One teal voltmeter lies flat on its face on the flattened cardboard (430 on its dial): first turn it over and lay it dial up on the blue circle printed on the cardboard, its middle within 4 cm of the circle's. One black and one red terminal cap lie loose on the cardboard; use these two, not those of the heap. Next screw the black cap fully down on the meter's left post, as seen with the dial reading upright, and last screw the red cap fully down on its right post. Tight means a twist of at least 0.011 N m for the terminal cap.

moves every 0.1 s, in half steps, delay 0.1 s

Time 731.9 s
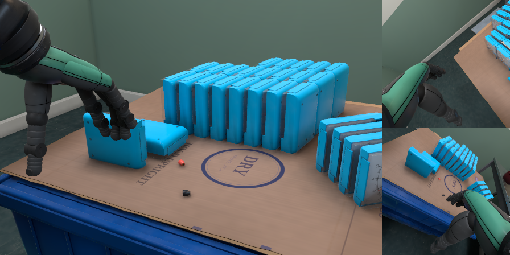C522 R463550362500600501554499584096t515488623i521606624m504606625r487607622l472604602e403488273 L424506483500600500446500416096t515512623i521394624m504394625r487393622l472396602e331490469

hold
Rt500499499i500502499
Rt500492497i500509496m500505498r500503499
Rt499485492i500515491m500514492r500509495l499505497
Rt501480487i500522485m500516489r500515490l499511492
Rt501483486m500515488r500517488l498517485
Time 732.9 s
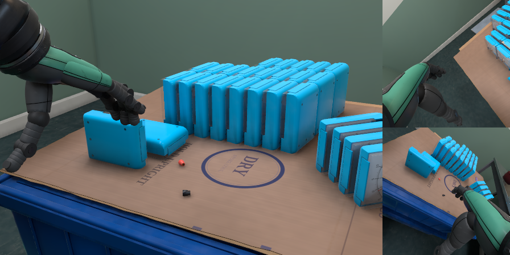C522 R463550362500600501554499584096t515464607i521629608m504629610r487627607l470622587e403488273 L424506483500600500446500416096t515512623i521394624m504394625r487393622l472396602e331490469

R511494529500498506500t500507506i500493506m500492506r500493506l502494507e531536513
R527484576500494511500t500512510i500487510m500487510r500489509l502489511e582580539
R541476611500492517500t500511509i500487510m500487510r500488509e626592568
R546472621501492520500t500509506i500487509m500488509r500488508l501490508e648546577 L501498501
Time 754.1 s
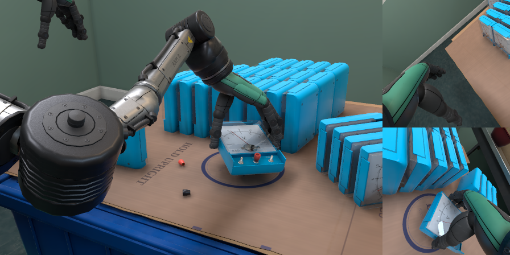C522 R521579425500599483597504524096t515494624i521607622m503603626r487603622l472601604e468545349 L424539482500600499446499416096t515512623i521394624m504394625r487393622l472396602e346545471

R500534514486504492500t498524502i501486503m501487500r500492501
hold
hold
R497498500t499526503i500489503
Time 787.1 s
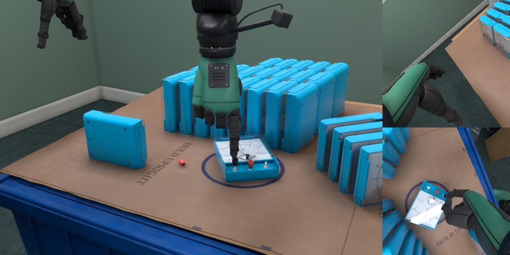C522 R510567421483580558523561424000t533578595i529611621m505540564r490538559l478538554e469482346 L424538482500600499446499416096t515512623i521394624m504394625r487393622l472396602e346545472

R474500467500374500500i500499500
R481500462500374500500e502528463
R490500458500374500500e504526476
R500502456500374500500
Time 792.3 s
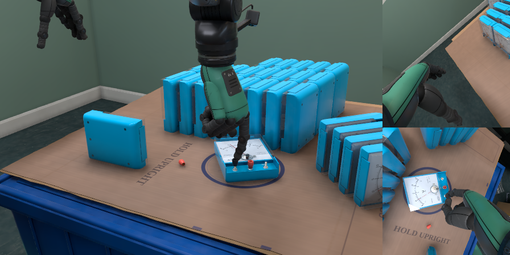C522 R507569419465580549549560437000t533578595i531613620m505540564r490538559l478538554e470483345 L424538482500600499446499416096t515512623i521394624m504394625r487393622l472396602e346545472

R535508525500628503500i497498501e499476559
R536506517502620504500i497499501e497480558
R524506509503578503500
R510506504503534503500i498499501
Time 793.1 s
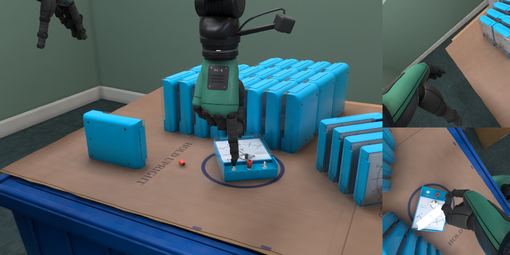C522 R517569424516580557479560422000t533578595i529610621m505540564r490538559l478538554e469479356 L424538482500600499446499416096t515512623i521394624m504394625r487393622l472396602e346545471

R496488496503492500500i498499500
R483486492503450500500
R469488487503406500500i501500500
R463496478501380501500i502501500
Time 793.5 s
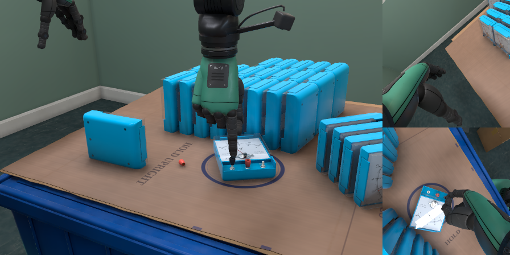C522 R514567423503580560497560420000t533578595i527609622m505540564r490538559l478538554e469480350 L424539483500600499446499416096t515512623i521394624m504394625r487393622l472396602e346545472

R465500473501374501500
R474502467500374500500
R481500462500374500500
R490498458500374500500e502528472
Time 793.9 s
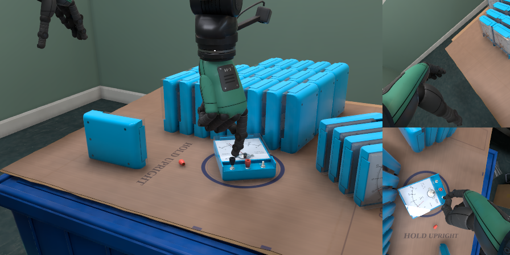C522 R505567415451580535566560454000t533578595i528610622m505540564r490538559l478538554e470487339 L424539483500600499446499416096t515512623i521394624m504394625r487393622l472396602e346545471

R500500456500374500500e502522483
R512500459500374500500
R517500461500374500500
R526502467500374500500
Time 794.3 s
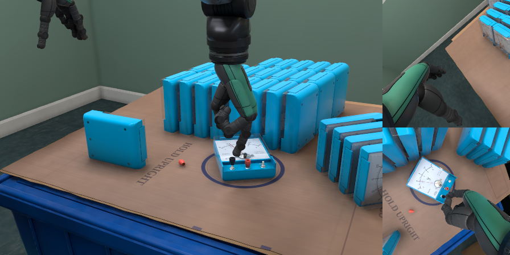C522 R506567406441580491579560514000t533578595i529610622m505540564r490538559l478538554e471491337 L424538483500600499446499416096t515512623i521394624m504394625r487393622l472396602e346545472

R533502471500374500500
R539500482500374500500
R542500490500374500500
R542500502500372500500
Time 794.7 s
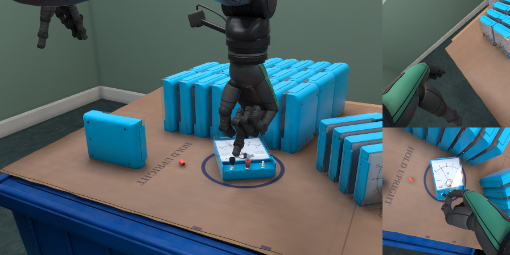C522 R516568399477580445531560574000t533578595i529610622m505540564r490538559l478538554e473492343 L424539483500600499446499416096t515512623i521394624m504394625r487393622l472396602e346545472

R541500509500372500500
R539500517501374501500
R535500525501374501500
R526500533503374500500
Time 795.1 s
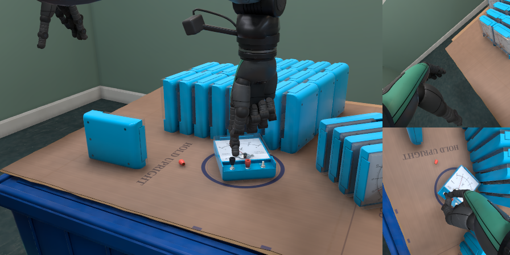C522 R525568402522580444470560574000t533578595i529610622m505540564r490538559l478538554e474493350 L424539483500600499446499416096t515512623i521394624m504394625r487393622l472396602e346545472

R518500539501374499500
R510500542500374500500
R500500544500374500500
R490502540501374501500
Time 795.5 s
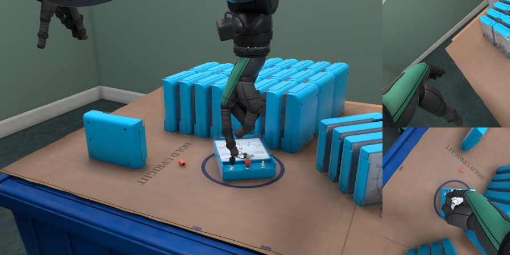C522 R530568411558580483424560523000t533578595i529610622m505540564r490538559l478538554e474494353 L424539483500600499446499416096t515512623i521394624m504394625r487393622l472396602e346545472

R481500537501374501500
R474500533500374500500
R471500528500382500500
R479500516500424500500
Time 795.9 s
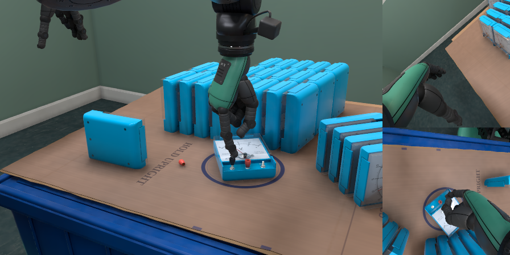C522 R525568421550580534434561455000t533578595i529610622m505540564r490538559l478538554e474495349 L424539483500600499446499416096t515512623i521394624m504394625r487393622l472396602e346545472

R490498507500468500500
hold
hold
R496506504
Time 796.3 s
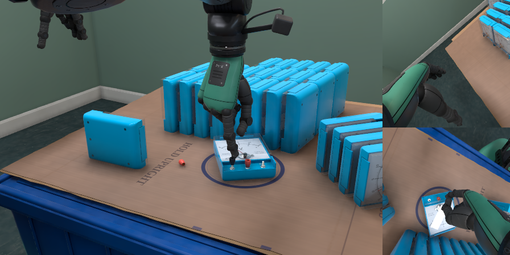C522 R523568423541579545447561441000t533578595i529610622m505540564r490538559l478538554e474495349 L424539483500600499446499416096t515512623i521394624m504394625r487393622l472396602e346545472

R496512507500510500500
R510510498500550500500
R526508484500596500500
R530506471503622500500i498501499
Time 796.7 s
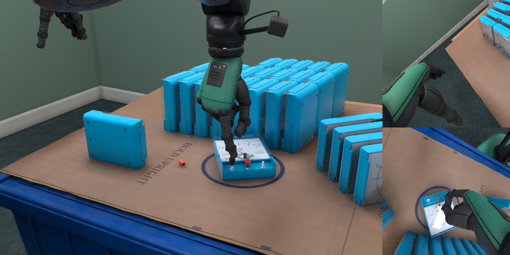C522 R524569422549580535435560454000t533578595i530609622m505540564r490538559l478538554e474494353 L424538482500600499446499416096t515512623i521394624m504394625r487393622l472396602e346545472

R526506461501628499500
R517506456501628499500i497503499
R507506455501628499500i497503499
R496504455500628497500
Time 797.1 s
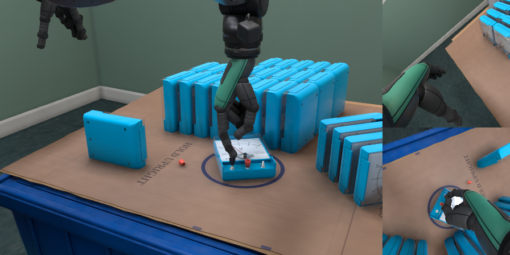C522 R529569412557580484422560521000t533578595i530607622m505540564r490538559l478538554e474494354 L424539483500600499446499416096t515512623i521394624m504394625r487393622l472396602e346545472

R488504455500628497500i497504499
R478504460500628497500
R469504465500630497500i498504499
R463506475498630496500i499506498e492490465
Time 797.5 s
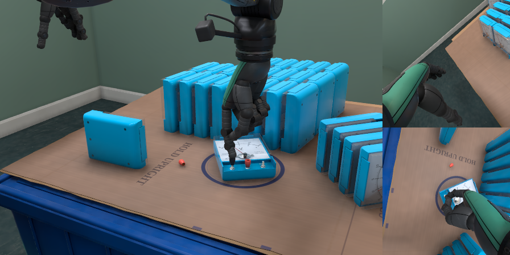C522 R524569402523581446467559574000t533578595i528607622m505540564r490538559l478538554e474493349 L424539483500600499446499416096t515512623i521394624m504394625r487393622l472396602e346545472

R459506483497628497500
R456506491497628497500i499507497
R455506501497628500500
R458506512497628500500i499507497
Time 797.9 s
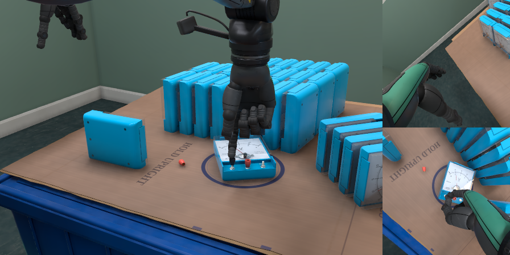C522 R513569400472581448537559572000t533578595i528608622m505540564r490538559l478538554e472492341 L424538483500600499446499416096t515512623i521394624m504394625r487393622l472396602e346545472

R461506521497630500500
R468506531497630500500
R474506536496628502500
R484506540496628502500i500506498e496470518
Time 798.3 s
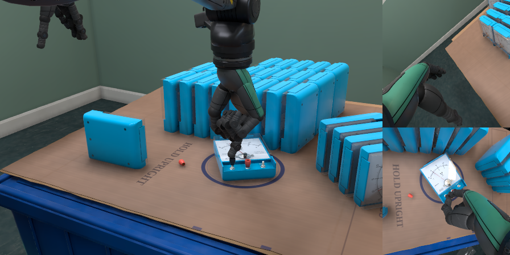C522 R504569408441581497580559508000t533578595i528609621m505540564r490538559l478538554e471491337 L424538482500600499446499416096t515512623i521394624m504394625r487393622l472396602e346545472

R493506543497628503500i500506498e497464530
R504506542499628504500i500506498e497464538
R514508541499628504500i500506498
R524508536497630503500
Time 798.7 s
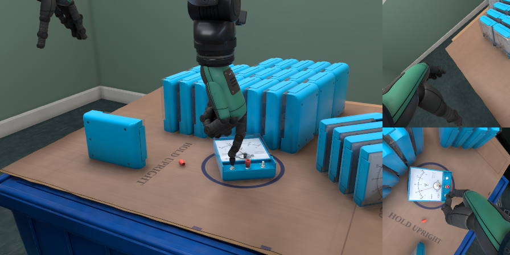C522 R505569419460580544556560443000t533578595i529610621m505540564r490538559l478538554e470483344 L424539482500600499446499416096t515512623i521394624m504394625r487393622l472396602e346545472

R531508532500630503500
R537508522500628503500
R538508512500620503500
R526510505500580503500i499506497
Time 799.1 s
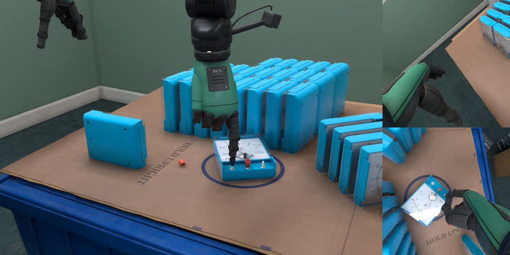C522 R513569425502580560500560420000t533578595i529610622m505540564r490538559l478538554e469479355 L424538483500600499446499416096t515512623i521394624m504394625r487393622l472396602e346545472

R510508501503534503500
hold
R499508499503502503500i498506498
R499506499
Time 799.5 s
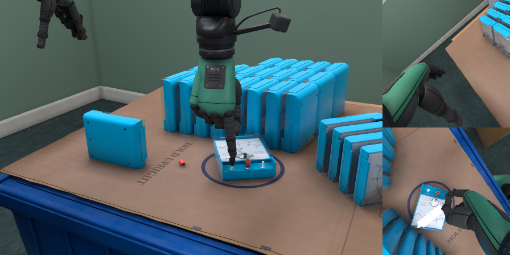C522 R516569426516580558480560423000t533578595i530610621m505540564r490538559l478538554e469478357 L424538482500600499446499416096t515512623i521394624m504394625r487393622l472396602e346545472

R498498496i497505498
R496490493503494503500i497506497e495492487
R483488489501452501500
R469490487503406500500i500499501
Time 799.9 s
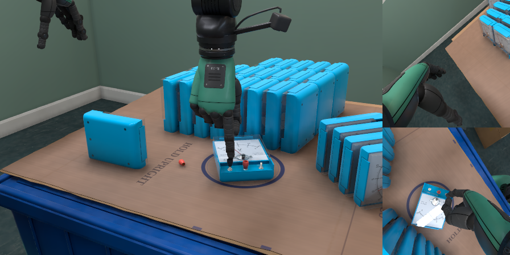C522 R514567425508580560490560421000t533578595i527616619m505540564r490538559l478538554e468478354 L424539483500600499446499416096t515512623i521394624m504394625r487393622l472396602e346545472

R463496478501380501500i501495502
R465498473501374501500
R474500467500374500500i501496501
R481500462500374500500e503528462
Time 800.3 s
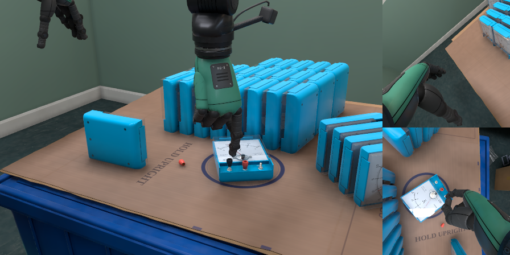C522 R506567420465580549547561436000t533578595i528611621m505540564r490538559l478538554e470484342 L424538483500600499446499416096t515512623i521394624m504394625r487393622l472396602e346545472

R490500458500374500500
R500502456500374500500
R510502457500374500500
R519500460500374500500
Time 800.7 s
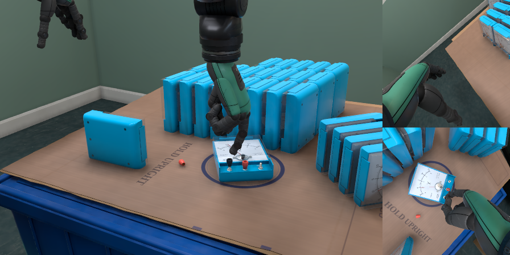C522 R505567408440580497580560505000t533578595i529610621m505540564r490538559l478538554e471490338 L424539483500600499446499416096t515512623i521394624m504394625r487393622l472396602e346545471

R526500467500374500500
R532500472500374500500
R539500482500374500500
R542500490500374500500
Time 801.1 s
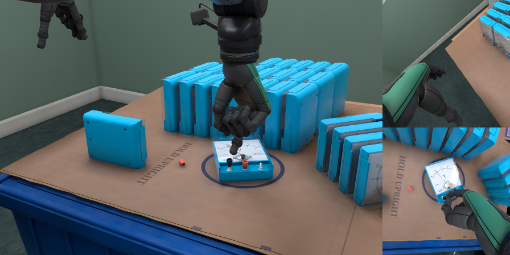C522 R511567401460580456554560560000t533578595i529610621m505540564r490538559l478538554e472492341 L424538483500600499446499416096t515512623i521394624m504394625r487393622l472396602e346545471

R542502502500372500500
R541502509501372501500
R537500519501374501500
R533500526503374500500
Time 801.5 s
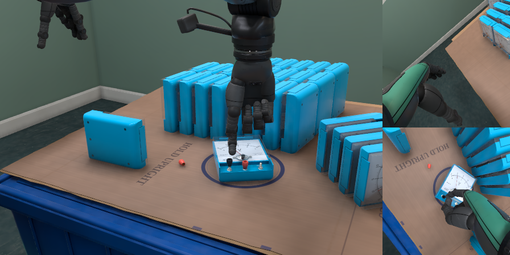C522 R522568401510580441487560579000t533578595i529610621m505540564r490538559l478538554e474493349 L424539483500600499446499416096t515512623i521394624m504394625r487393622l472396602e346545471

R526500533501374499500
R519500538501374499500
R510500542500374500500
R501500542500374500500
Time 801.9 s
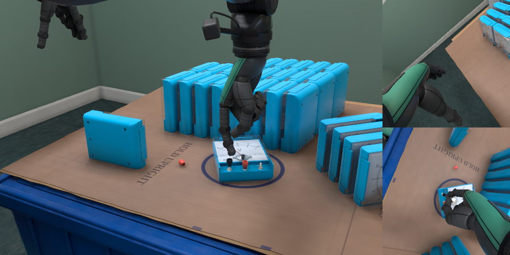C522 R528568410553580471431560540000t533578595i529610621m505540564r490538559l478538554e474493353 L424539483500600499446499416096t515512623i521394624m504394625r487393622l472396602e346545471

R490500543500374500500
R483500539500374500500
R473500532500374500500
R470500526500382500500
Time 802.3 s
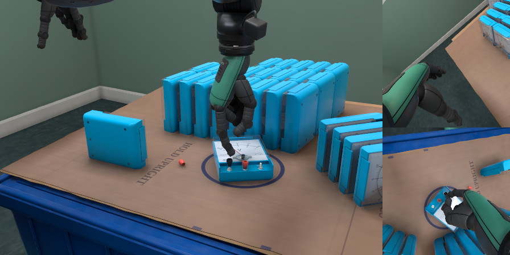C522 R525568421554579529430561463000t533578595i529610621m505540564r490538559l478538554e474494351 L424539483500600499446499416096t515512623i521394624m504394625r487393622l472396602e346545471

R478498515500424500500
R490500507499468501500
R499500501
hold
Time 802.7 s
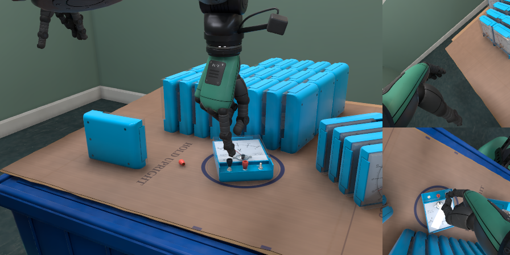C522 R521568424540580545447560441000t533578595i529610621m505540564r490538559l478538554e474495350 L424539483500600499446499416096t515512623i521394624m504394625r487393622l472396602e346545471

R499500499
R496504496
R496510493500510500500
R508508486500550500500
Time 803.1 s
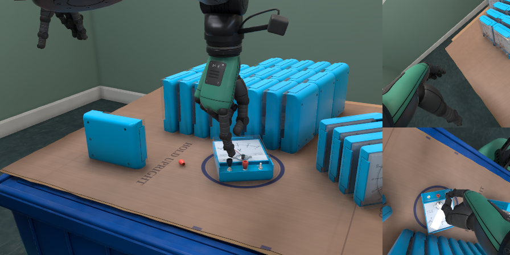C522 R521569423541580544445560442000t533578595i529609621m505540564r490538559l478538554e474495349 L424539483500600499446499416096t515512623i521394624m504394625r487393622l472396602e346545471

R525506477500596500500
R530506468501620499500
R526504461501626499500
R517504456501628499500
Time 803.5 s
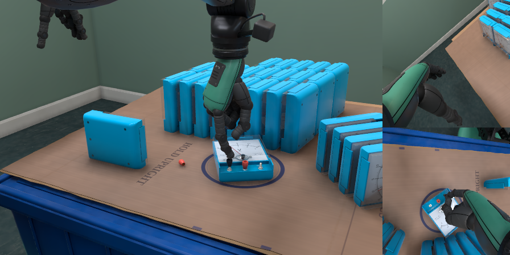C522 R526569417559580511421560486000t533578595i529607622m505540564r490538559l478538554e474494352 L424539483500600499446499416096t515512623i521394624m504394625r487393622l472396602e346545471

R509504453501628499500i500504499
R497504453500628497500i500505499
R488504455499628499500i500504499
R476506458499628499500i500505499
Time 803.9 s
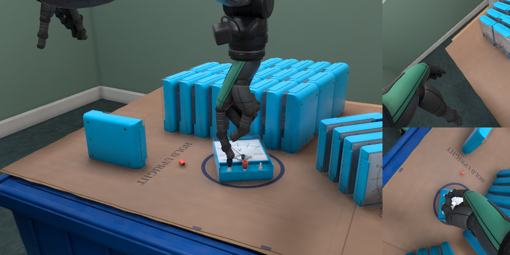C522 R526569406545580461440560553000t533578595i529608622m505540564r490538559l478538554e474494350 L424539483500600499446499416096t515512623i521394624m504394625r487393622l472396602e346545471

R468506464499628499500i500505498
R461506474499628499500
R457506481497628497500
R455506493496628499500e491496466
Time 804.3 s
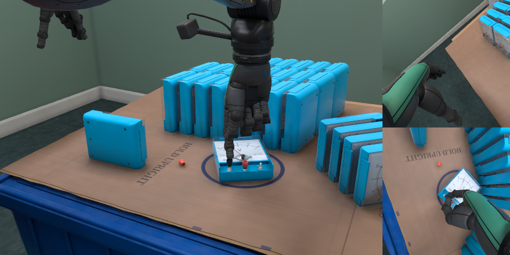C522 R518569399497581442503558581000t533578595i528609622m505540564r490538559l478538554e473494342 L424539482500600499446499416096t515512623i521394624m504394625r487393622l472396602e346545471

R455506501497628500500i501505498
R458506512497628500500
R461506521496628502500
R467506529497628503500
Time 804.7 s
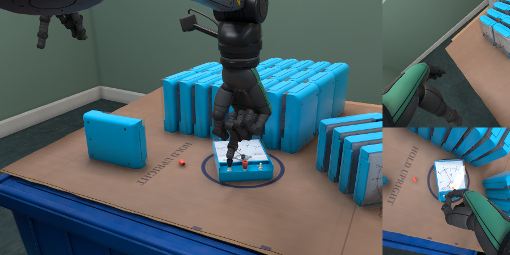C522 R507569402453581466565558549000t533578595i529609622m505540564r490538559l478538554e471494336 L424538483500600499446499416096t515512623i521394624m504394625r487393622l472396602e346545472

R473506535497628503500
R481506540497628503500
R491506544497626503500
R503506544499626504500e501464537
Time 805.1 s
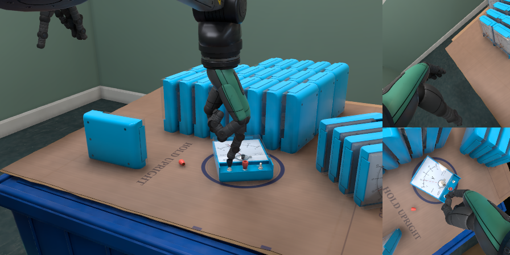C522 R502569411443581517578559480000t533578595i529611621m505540564r490538559l478538554e470491336 L424538482500600499446499416096t515512623i521394624m504394625r487393622l472396602e346545472

R512506542499628504500i501502499
R522508538500628503500
R529508533500628503500i500501499
R537508525503628503500i500500499
